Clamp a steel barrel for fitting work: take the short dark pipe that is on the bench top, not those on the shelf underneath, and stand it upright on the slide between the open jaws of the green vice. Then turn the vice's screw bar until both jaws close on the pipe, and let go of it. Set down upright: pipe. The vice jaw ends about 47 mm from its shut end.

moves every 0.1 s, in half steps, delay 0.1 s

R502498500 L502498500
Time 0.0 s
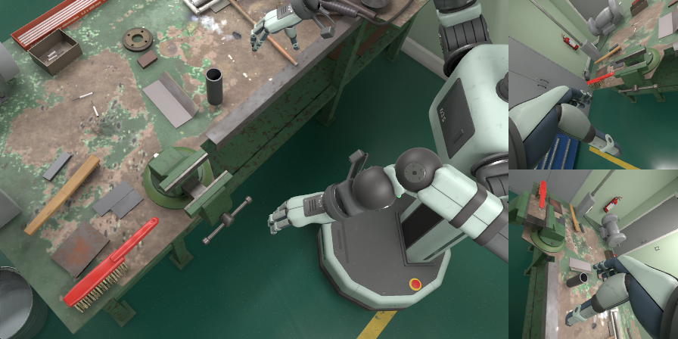C563 R526709438500600500400500497081t513490603i518589604m503590605r489590602e604649481 L535705328499600500600501503080t513510603i518411604m503411605r489410602e618652294

R491504505500500502500t500503501i500497501m500496500r500496500
R474514510499502506500t500505501i500495501m500495500r500495500
R453526517500502510500t500503501i500497501m500499500
R436534524500502514500t500511502i500494501m500496500
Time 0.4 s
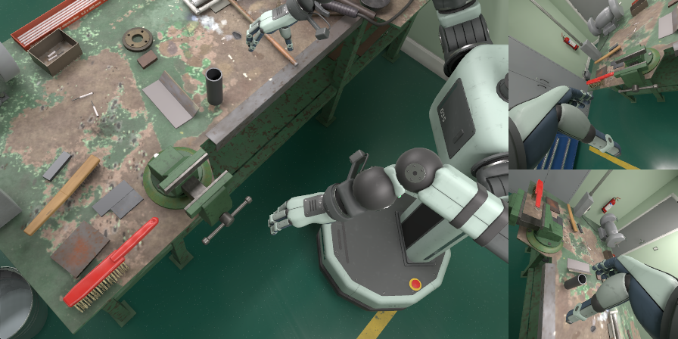C563 R522711440497600499400497498080t513493604i518585605m503586605r490586602e602650481 L535705328500600500600500503080t513510603i518411604m503411605r489410602e618652294

R427540527500504514500t500501500i500499500m500498500
R427542527500504514500
R431546526500504516500
R436550524500504516500
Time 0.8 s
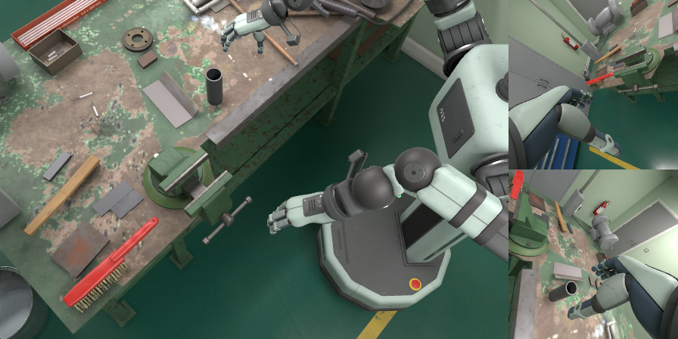C563 R505720446487599500401487500075t513496605i518583606m503584605r490585602e594656480 L535705328500600500600500503080t513510603i518411604m503411605r489410602e618652294

R440556521500502516500
R444564520500502516500
R457568518500504516500
R470570512500504512500e469552501
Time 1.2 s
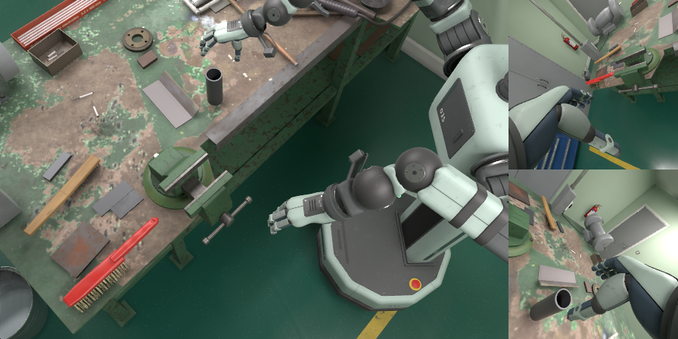C563 R491736451474597501403474503077t513495604i518584605m503584605r489585602e585668480 L535705328500600500600500503080t513510603i518411604m503411605r489410602e618652294

R483558505501502508500
R493542503
R502526502
R504510501
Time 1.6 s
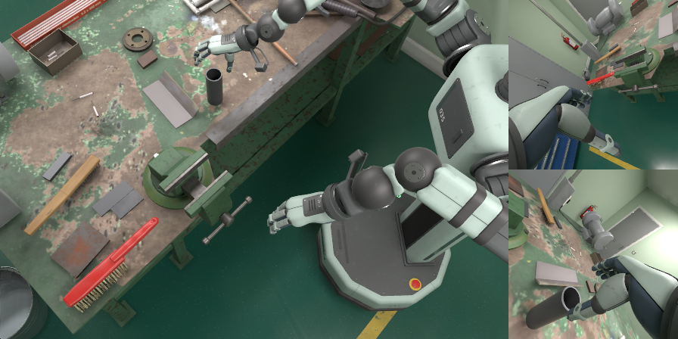C563 R488746452471596501404471504077t513495604i518584605m503584605r489585602e581674480 L535705328500600500600500503080t513510603i518411604m503411605r489410602e618652294

hold
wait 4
R504496499
hold
hold
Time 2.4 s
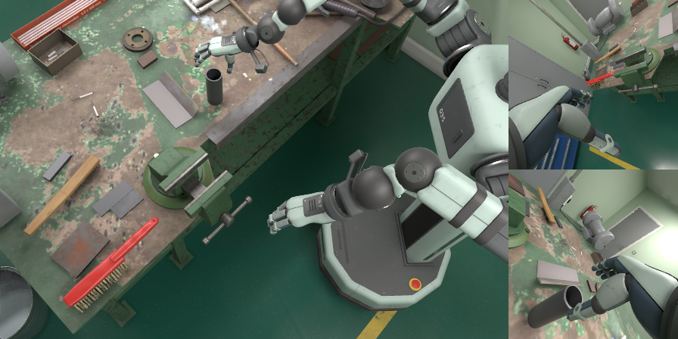C563 R488746452471596501404471504077t513495604i518584605m503584605r489585602e581675480 L535705328500600500600500503080t513510603i518411604m503411605r489410602e618652294

R502502500t500501500
R504522501t500504500i500496500m500496500r500496500
R504542499t500505500i500495500m500495500r500495500
R504554499t500505500m500495500r500495500
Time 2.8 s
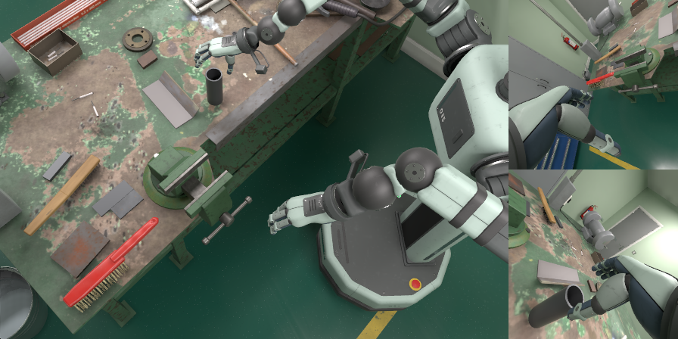C563 R488748452471596501404471504074t513496605i518583606m503583605r490584602e581676480 L535705328500600500600500503080t513510603i518411604m503411605r489410602e618652294

R504556501t500505500i500496500m500495500r500495500
R502544500t500505500i500496500m500495500r500495500
R502530500t500505500i500496500m500495500r500495500
R504514501t500505500i500496500m500495500r500495500
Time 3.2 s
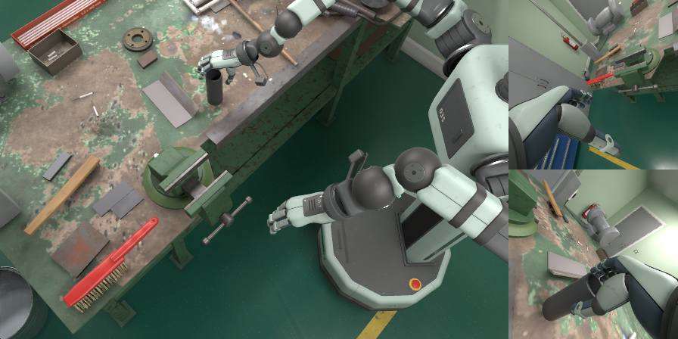C563 R488760452471596501404471504062t513502605i518577606m503576605r490577602e578681479 L535705328500600500600500503080t513510603i518411604m503411605r489410602e618652294

Rt500505500i500496500m500495500r500495500
R502498500t500504500i500496500m500495500r500495500
Rt500504500i500496500m500499500r500495500
Rt500504500i500496500m500501500r500495500
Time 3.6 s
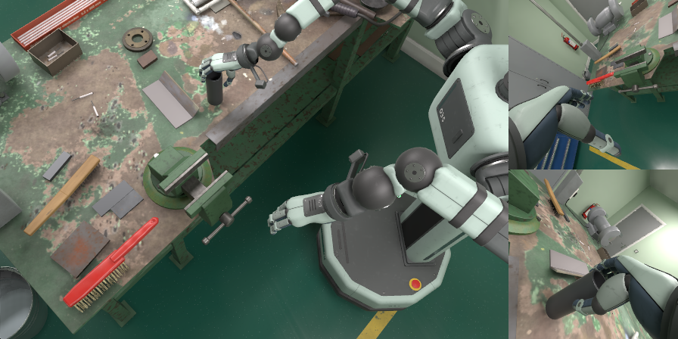C563 R488762452471596501404471504051t513508605i518572605m504571605r490571602e577682479 L535705328500600500600500503080t513510603i518411604m503411605r489410602e618652294

Rt500504500i500495500m500501500r500495500 Lt509494502i500496498m500498500
Rt500504500i500495500r500495500 Lt536473499i501487494m500491498r500496499
Rt500499500i500500499r500499500 Lt550447486i503476485m500478494r499488496
Rt500504500i500499500m500499500 Lt538428469i504474481m500471487r497477487
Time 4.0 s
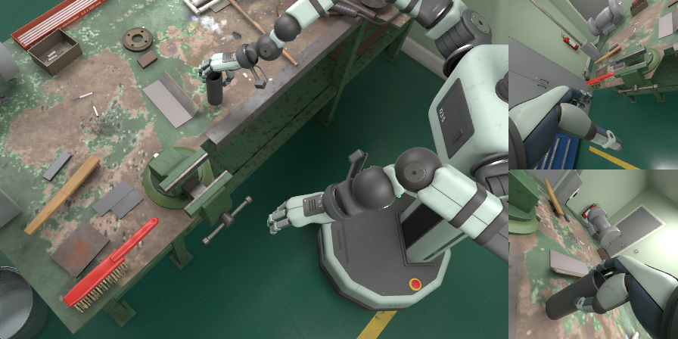C563 R488762452471596501404471504046t513511605i518568606m504572605r490566602e577683479 L535705328500600500600500503080t525503605i518408603m503408605r489409602e618652294

Ri500499500 Lt502426460i504480483m500476487r496475483
Ri500497500m500498500 Lt486451471i502489489m500486490
Lt485478487i501497496m500493494r499494495
Ri500496500m500498500 Lt490494499m500499499
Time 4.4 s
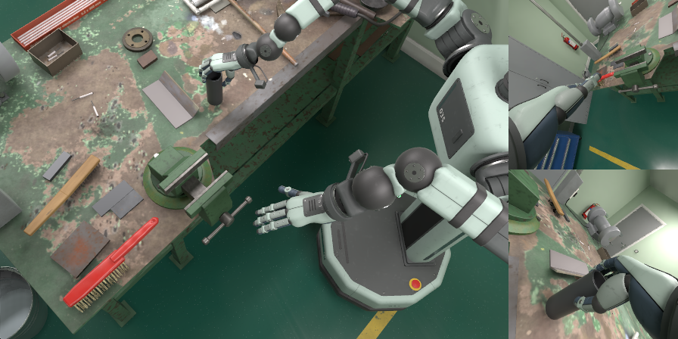C563 R488762452471596501404471504045t513512605i518568605m504572605r489567602e577683479 L535705328500600500600500503029t559421566i522382585m503377592r486382586e618652294

Lt495503507i501507507m500527515r501517512
Lt490509512i502515511m501574508r503560513
Lt484515513i503517511m501587472r505584483
Lt480515509i502514508m501560449r505565454
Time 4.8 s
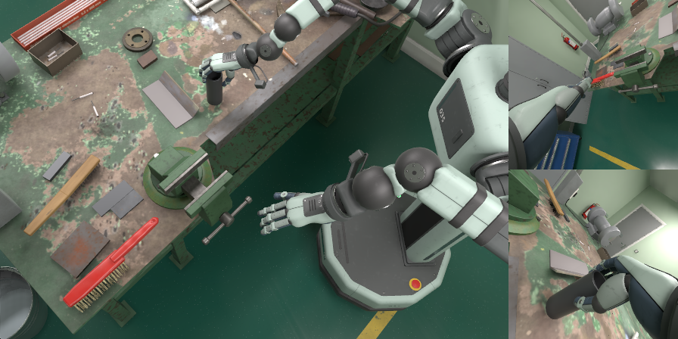C563 R488762452471596501404471504045t513512605i518568605m504571605r489567602e577682479 L535705328500600500600500503008t547419571i523390592m503407605r487404599e618652294

Rr500499500 Lt486508503i501509505r503529454
Ri499498500 Lt493503499i499507503
Lt499502499
Lt500502500m500499498r500499495
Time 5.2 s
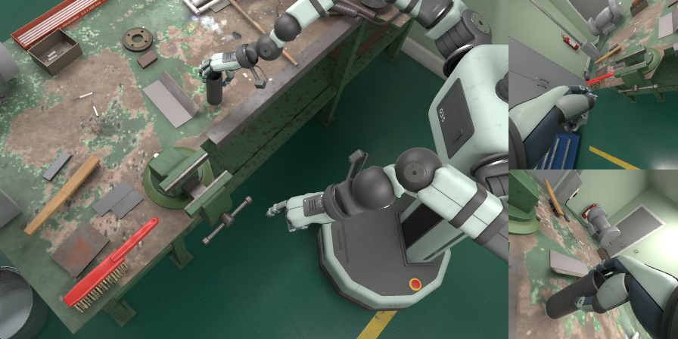C563 R488762452471596501404471504045t513512605i518568605m504571605r489567602e577682479 L535705328500600500600500503000t528432579i525405601m504467555r492469554e618652294

Rt500518496i500489498m500494499r501497499 L504508503503502505500t500503501
R504498501498500500500t502531491i500482496m500490498r501495499 L501520506507502509500t500502501
Rt503535487i500479495m500489497r501494499 L499534506512504516500
Rt502535487i499478495m500487497 L497546510515508521500
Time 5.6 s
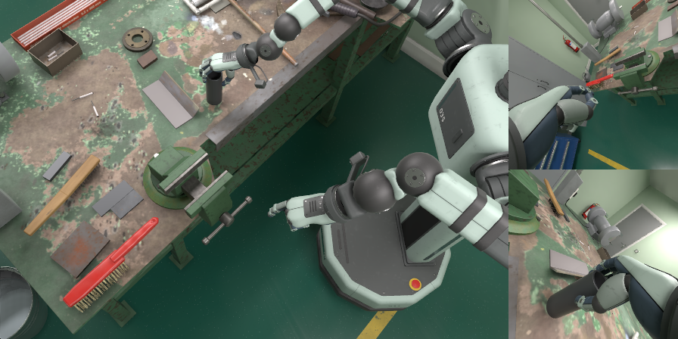C563 R488762452471596501404471504041t513515604i518566605m503570605r490566602e577682479 L535707329496600503600504503000t528434579i524408602m504466553r492468549e618654291

Ri499478495r500494499 L496554512519508523500
Rr500493499 L494554511519508523500
R502484500 L494554513519510523500
R502462500 L494554515519510523500
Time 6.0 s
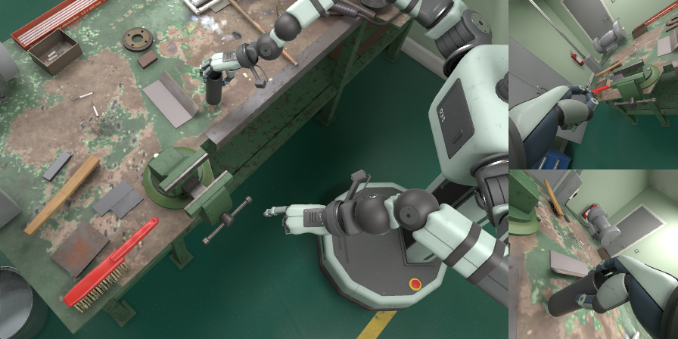C563 R489761452471596501404471504039t514516604i518565605m503569605r489566602e577682479 L533718332481597516598520498000t528434579i524408602m504466553r492468549e620666281

R499430492500498502500 L496554516519508523500
R501406478500494502500 L496550514519508523500
R502400460500490500500e512460488 L498546512519508523500
R501412441500486498500 L496544512517506521500
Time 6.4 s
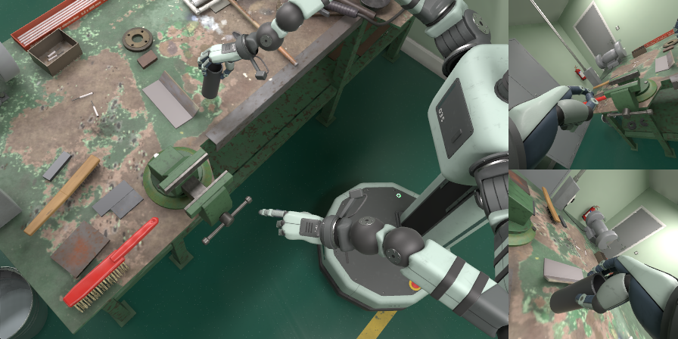C563 R488749450471596500404471502037t514516604i518563605m503568605r489565602e580675479 L530730336466589531593537496000t528434579i524408602m504466553r492468549e622682273

R497428427500484498500 L494540511515506519500
R495442416500484498500 L494538511514506516500
R495448412500486498500 L495536509512506516500
R495448412500486498500 L495532509512506516500
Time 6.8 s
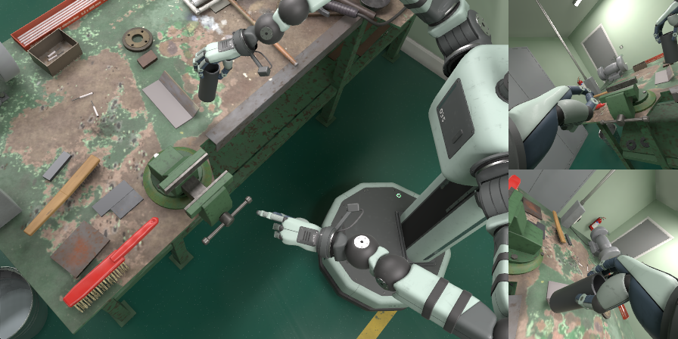C563 R487734434473596497404473491037t514516604i518563605m503568605r489565602e580669472 L528739338456579543587550497000t528434579i524408602m504466553r492468549e621692271

R498450411500484498500t500534487i499482495r502493499 L496532512514506516500
R498456411500484498500 L496532512514504516500
R496464406500484498500 L494534513514504516500
R497476404500484498500 L494536515513506518500
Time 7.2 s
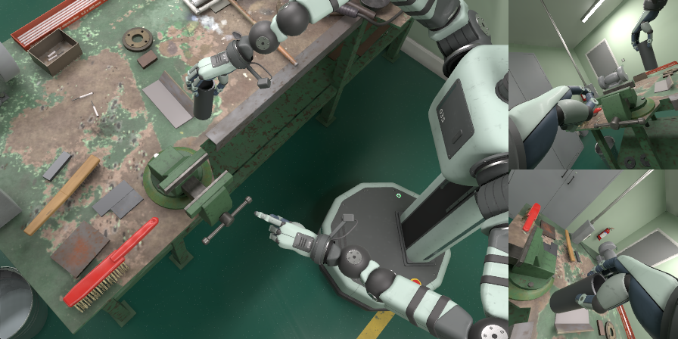C563 R485724414476597494405475479037t514516604i518563605m503568605r489566602e578665458 L526747340449569551580559499000t528434579i524408602m504466553r492468549e616698272

R495484404500486498500 L492538515515506519500
R495490404500486498500 L490540515517506521500
R497496402500484498500 L489546519517508523500
R496500406500484498500 L489550521519508523500
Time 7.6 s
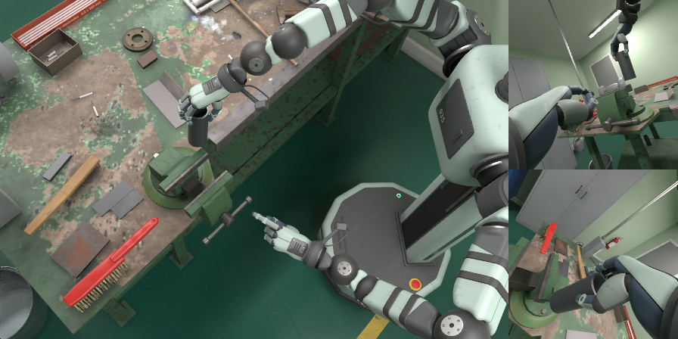C563 R483720392479597492408478468037t513516604i518563605m503568605r489566602e575669441 L524756343443556561571570503000t528434579i524408602m504466553r492468549e605708277

R496500418500488500500 L489546521519506521500
R498500435498494500500 L491540519515506519500
R501498456498496500500 L493534517510504514500
R504496472 L494528515
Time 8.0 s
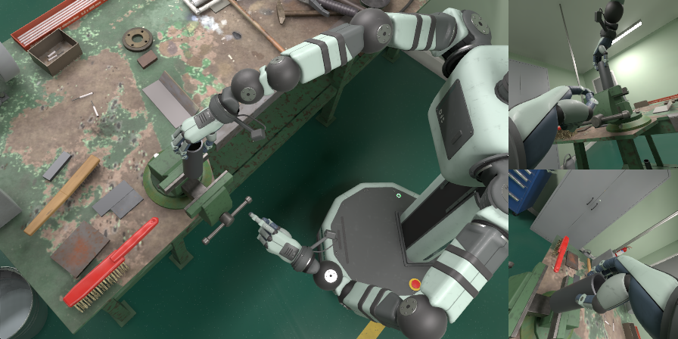C563 R480722372481598491411479460037t513516604i518563605m503568605r489566602e574679422 L520766347440538570560580509000t528434579i524408602m504466553r492468549e596725287

R506492489 L496516512502500502500
L501506506
hold
hold
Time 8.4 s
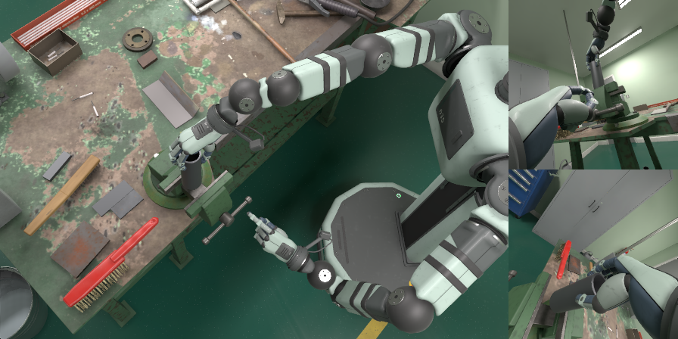C563 R480721367481598491411479459037t513516604i518563605m503568605r489566602e575686415 L519770349439534572558581510000t528434579i524408602m504466553r492468549e595731292

hold
hold
hold
L504496503
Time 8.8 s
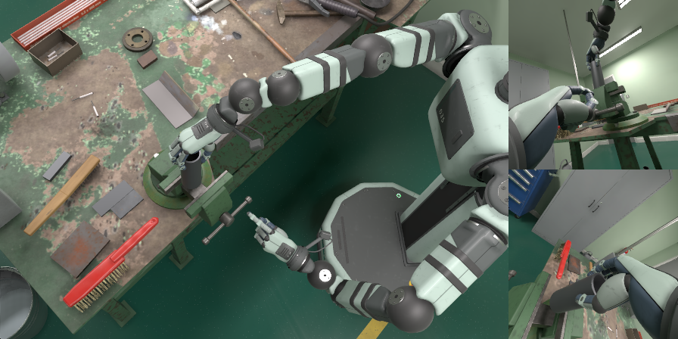C563 R480721368481598491411479459037t513516604i518562605m503568605r489566602e575686415 L519770349439534572558581510000t528434579i524408602m504466553r492468549e595731292

hold
L504496503
hold
Rt499534487i498482495m502488498
hold
R511498506
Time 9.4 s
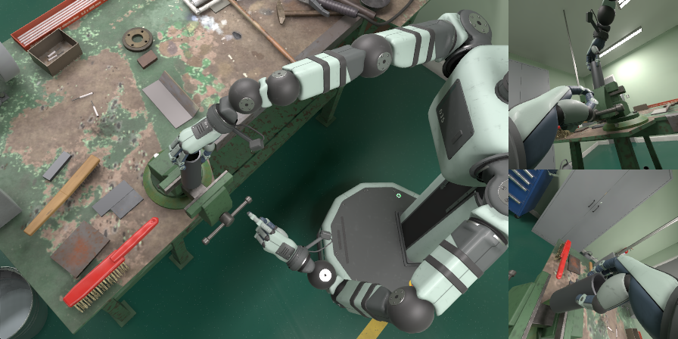C563 R480721368481598491411479459037t512516604i517563605m504568605r489566602e575686415 L519770349439534572558581510000t528434579i524408602m504466553r492468549e595731292

R517500507503500496500
R519504509505500495500
R515514508e497494508
R511528506e494496513
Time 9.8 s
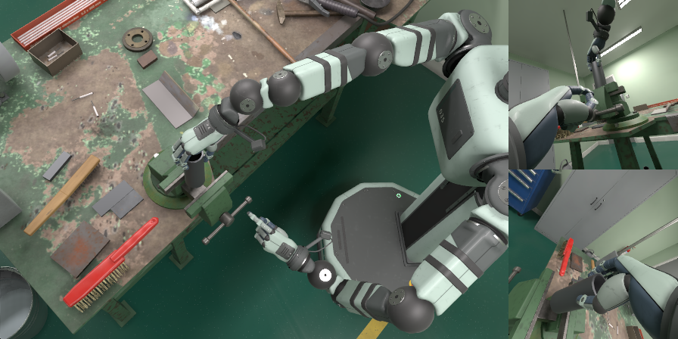C563 R482724368484598493411482459037t512516604i517563605m505568605r489566602e575684416 L519770349439534572558581510000t528434579i524408602m504466553r492468549e595731292

R507542507e492510511
R507552505e491522507
R505544505e491524503
R506532503t502535487m499489498e496516501
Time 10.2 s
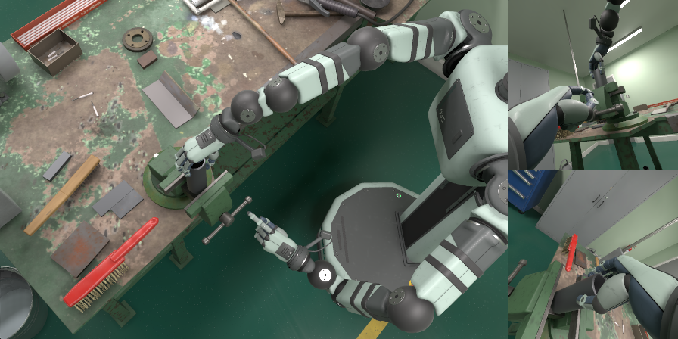C563 R482733368484598493411482459037t512516604i517562605m505568605r489566602e574685418 L519770349439534572558581510000t528434579i524408602m504466553r492468549e595731292

R508522503
R507512505
R505506505
R505502505
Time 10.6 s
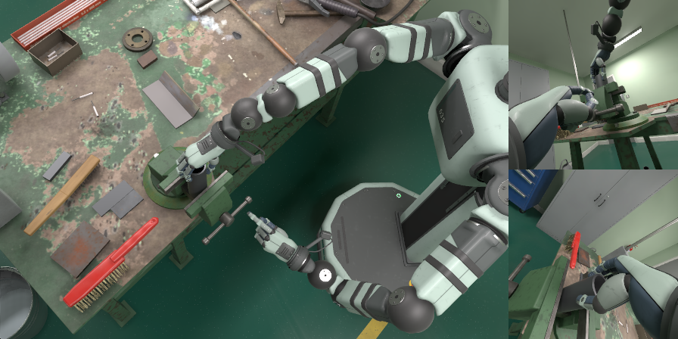C563 R482739368484598492411482459037t512516604i517563605m504568605r489566602e573687419 L519770349439534572558581510000t528434579i524408602m504466553r492468549e595731292

hold
hold
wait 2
R507496507
R509496507
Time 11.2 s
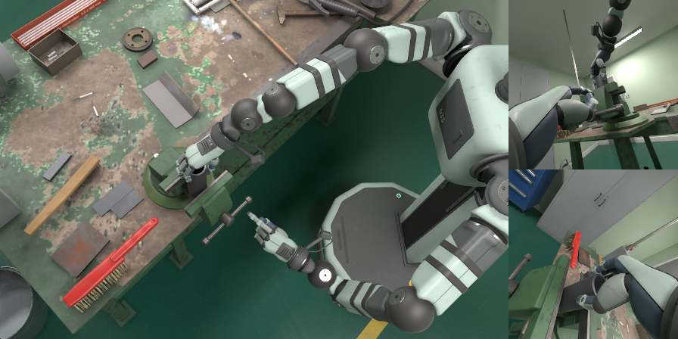C563 R482739368484598492411482459037t512516604i517563605m504568605r489566602e573687419 L519770349439534572558581510000t528434579i524408602m504466553r492468549e595731292

R509496507
hold
hold
Rt503535487m500489497
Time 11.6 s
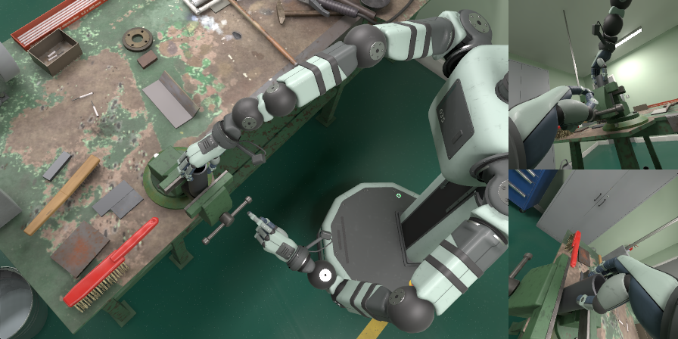C563 R483739369484598492411482459037t512516604i517563605m504568605r489566602e573686421 L519770349439534572558581510000t528434579i524408602m504466553r492468549e595731292

hold
R506500503
R506502503502500500500
R506496503500500500500
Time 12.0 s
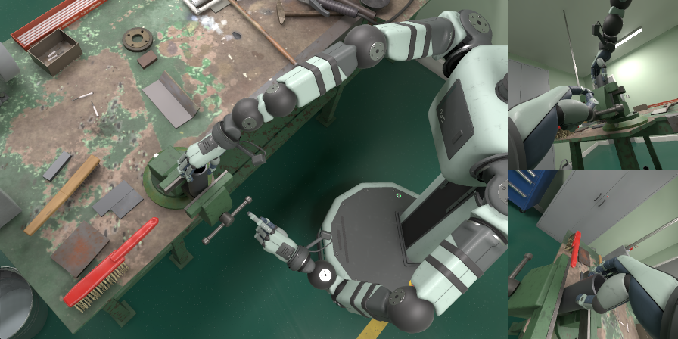C563 R483740369484598493411482459037t513516604i517563605m503568605r489566602e573686420 L519770349439534572558581510000t528434579i524408602m504466553r492468549e595731292

R505494505
hold
hold
hold
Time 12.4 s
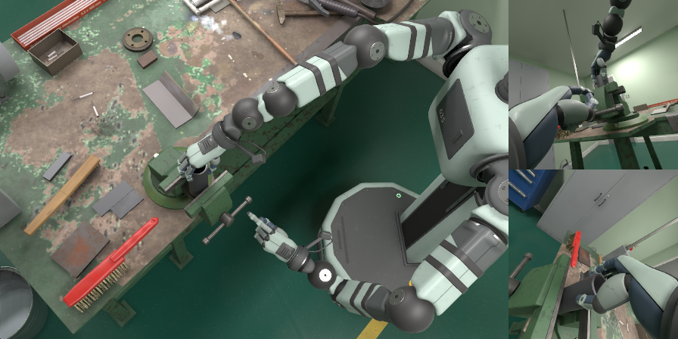C563 R483739369484598492411482459037t513516604i516563605m503568605r489566602e573686420 L519770349439534572558581510000t528434579i524408602m504466553r492468549e595731292

hold
Rt501533488i500483496
R503498505t500517496i500492499m500495499r501496499 L499498506
Rt501500500i499500500m500500501r500501500 L495498509
R505498505502500500500t500499500i500501500m500501500 L492498513
R505496505r500501500 L488498514
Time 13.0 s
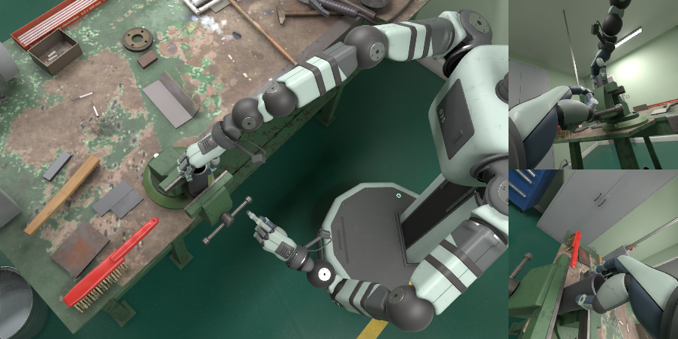C563 R483739369484598492411482459039t513515604i516563605m503568605r489566602e573686420 L519770350439534572558581510000t528434579i524408602m504466553r492468549e594731292

Rt499500500i500501500m500501500r500501500 L487500516
Rt499500500i500501500m500502500r500502500 L487500516
Rt499496500i500505500m500505500r500505500 L487500516
Rt499490500i500510500m500508500r500508500 L489500517
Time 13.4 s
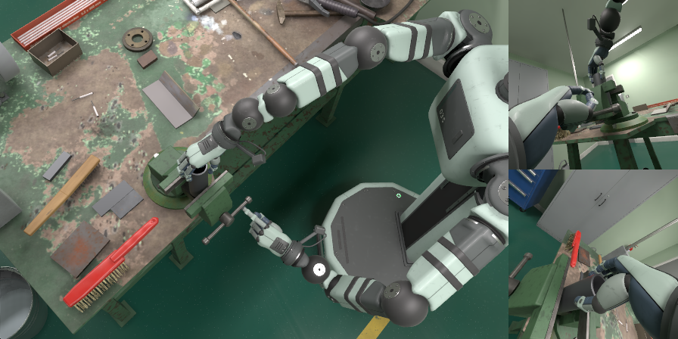C563 R483739369484598493411483458043t513513605i517566605m503570606r489568602e573686420 L515770353439534572558581510000t528434579i524408602m504466553r492468549e592732296

Rt499488500i501514500m500510500r500510500 L489500517
R506498503t500489500i501516499m500511500r500511500 L489500517
Rt500491499m500511499r500510500 L491500517
Rt500494500i500503500m500506500 L493504519
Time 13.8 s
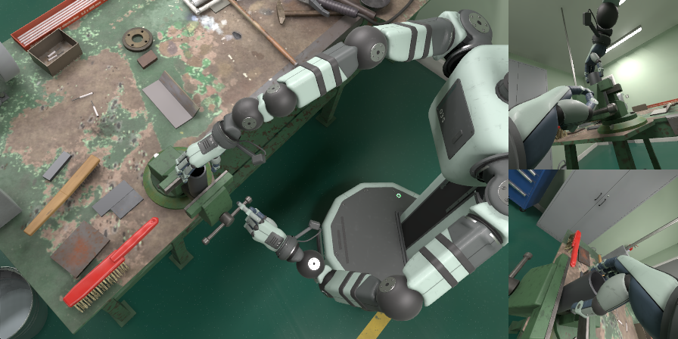C563 R483739369484598493411483459066t512502605i517580605m503581606r489579602e573686420 L513771356439534572558581510000t528434579i524408602m504466553r492468549e591733298

Ri500498501m500502500r500502500 L503518521
Rm500499500r500499500 L513536520
Rm500498500 L512562512
Rm500497500 L504578503
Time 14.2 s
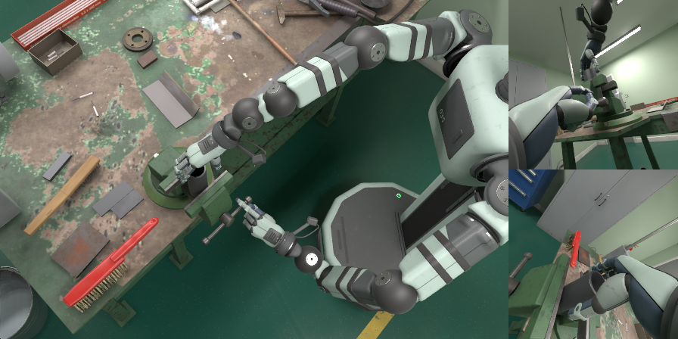C563 R483739369484598493411483459077t512495605i517583606m503586605r489584602e573686420 L513776360439534572558581510000t528434579i524408602m504466553r492468549e590738302

Rm500497500 L493562495i500501501
L486548486498500498500i497504502e524556542
L480534483i497504502e524550540
L478526484500500500500i496505502e521550560
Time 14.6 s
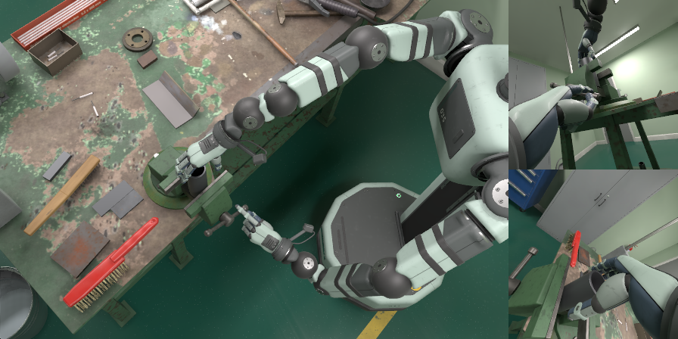C563 R483739369484598493411483459075t512496605i517583606m503583605r489583602e573686420 L511788359439534572557582510000t528434579i527404600m504466553r492468549e594751312

L478522483e517550584
L479518477498498498500i496504502e510534578
L480516473499496494500i495504502e502510543
L480506473501498496500i495504502e493496509
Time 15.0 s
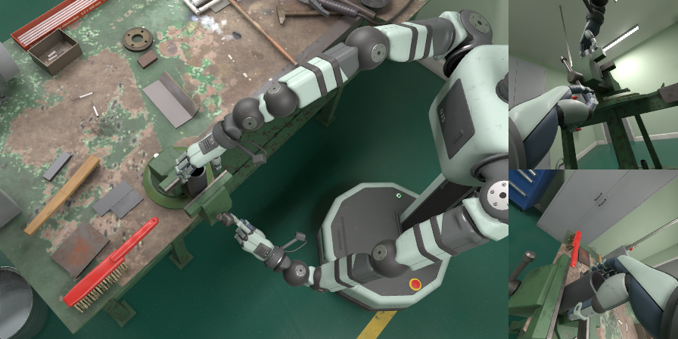C563 R483739369484598493411483459075t512496605i517583606m503583605r489583602e573686420 L506794354439535571557582509000t528434579i526408602m504466553r492468549e598761328

L478498472
L476498472i496501501
R504488503 L469484467
R503474505 L456458455i497497499
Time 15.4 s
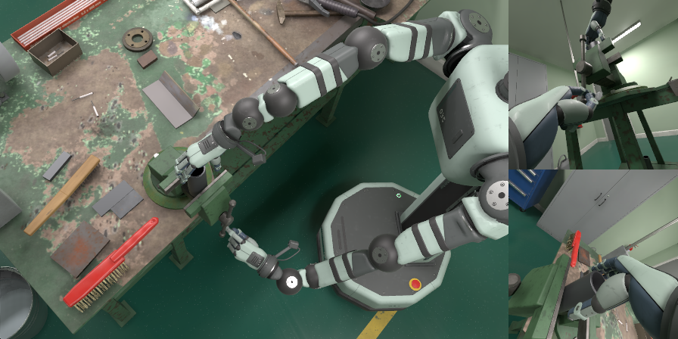C563 R483739369484598493411483458075t512496605i517583606m503583605r489583602e573686420 L502796349439535571558581509000t528434579i523412604m504466553r492468549e596760329

R504458503 L453432452i498495498e478466456
R506442503 L463412464e500470421
R510434503 L482406485500500502500i499491497e516468395
R521438509 L507412507i500490497
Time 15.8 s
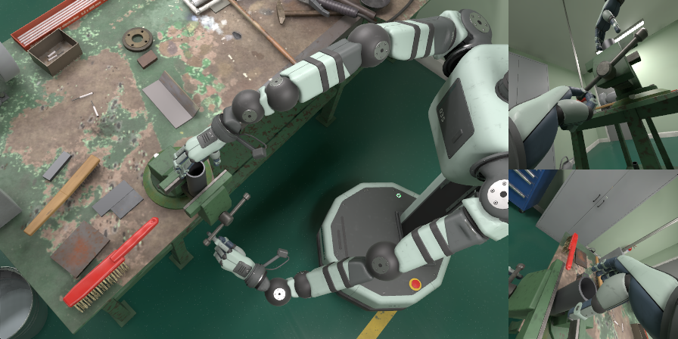C563 R482731369484598493411483459075t512496605i517583606m503583605r489583602e574683419 L493785341439536571558581509000t528434579i521416605m504466553r492468549e594754319

R528444514 L523420524i501490496
R539450524 L540434543500500500500i501491496
R552458532 L553446561
R560466533 L564474573i503494498
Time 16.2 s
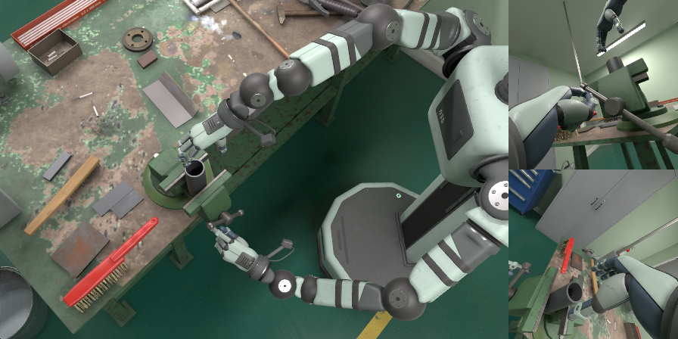C563 R487719371484598493411483459075t512496605i517583606m503583605r489583602e577671424 L496770344439535571558581510000t528434579i518409602m504466553r492468549e599745298

R558472529 L567504575i505497499
R547480525 L560538568i506500500
R531488519 L546566556i507502501
R517494511 L525588534i506505502
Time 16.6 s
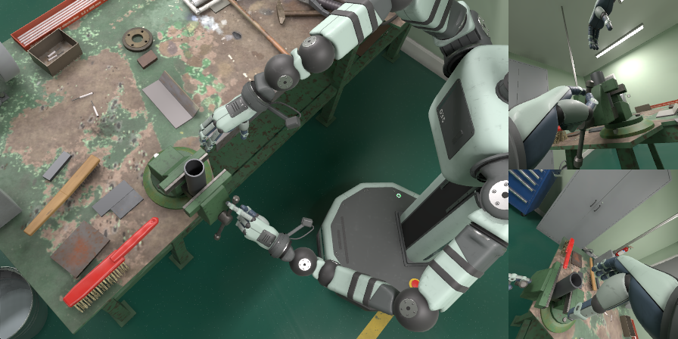C563 R499713377484598493411482459075t512496605i517583606m503583605r489583602e582659436 L509770357438535571558581511000t528434579i519399598m504466553r492468549e603746294

L506598511i505508504e503560569
L484592487i502510505e498556579
L464580468i499513506e488546591
R500500502 L452556454i497512506e476530593
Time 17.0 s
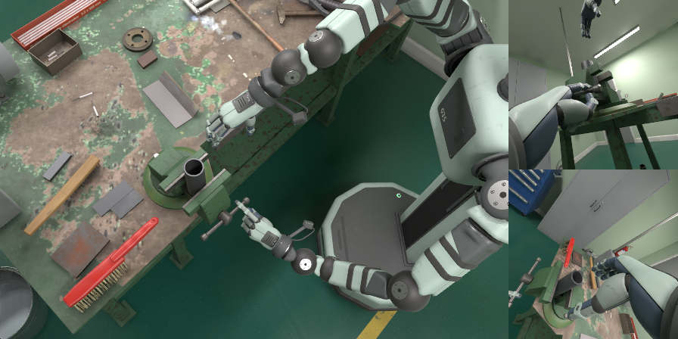C563 R501712378484598493410483459075t512496605i517583606m503583605r489583602e583657437 L509789359439534572556582509000t528434579i534400597m504466553r492468549e603759312

R500500502 L444532443i494509504e460506589
L440506440i492506503e448480565
L444476441i491503502e449464527
L451446448i490501501e464462486
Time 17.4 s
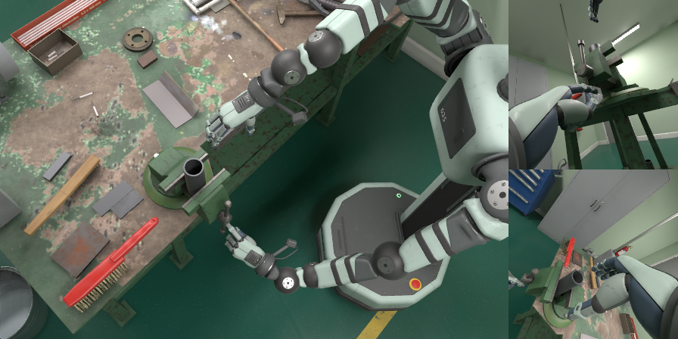C563 R501712378484598493410483459075t512496605i517583606m503583605r489583602e583657437 L499794349439534571556582509000t528434579i534414602m504466553r492468549e597759324

L465422462i492498500e495472439
L486408486502500498500i494495499e515470403
L512410512i495488498e520458396
L531418533i496487497
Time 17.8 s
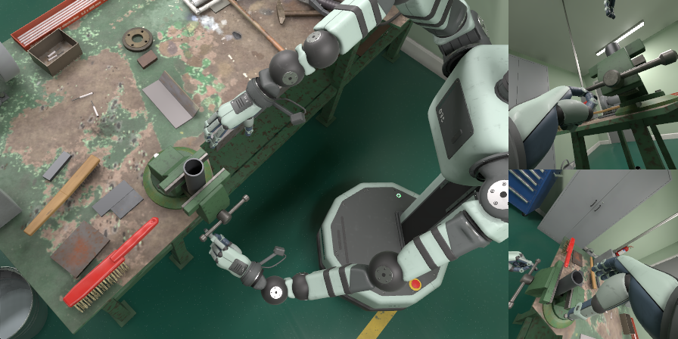C563 R500712378484599493410483459075t512496605i517583606m503583605r489583602e583657437 L491780341439535571557581509000t528434579i523421605m504466553r492468549e595752312

L548438554i498487496
R503498505 L560462570i499491497
L565490577500502500500i502494498
L565520575i505496499
